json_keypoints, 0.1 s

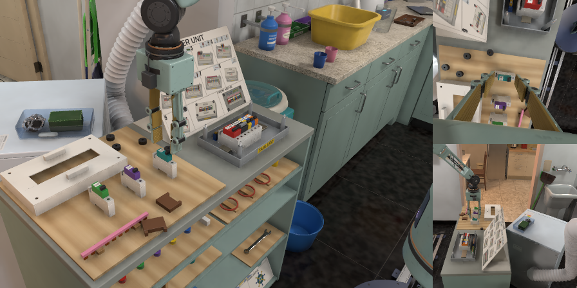R 727 455 950, 0 0 -100, -100 0 0, 62. Base. Camera 84 1038 1511, 52 -65 -55, -75 -65 6
{"arm": {"points": [726.6, 454.8, 1069.8, 767.9, 454.9, 949.9, 685.9, 454.7, 949.8]}, "base": [0.0, 0.0, 0.000]}

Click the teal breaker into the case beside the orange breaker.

{"arm": {"points": [727.4, 453.9, 1064.8, 768.7, 454.5, 944.9, 686.7, 454.2, 944.7]}, "base": [0.0, -0.1, 0.000]}
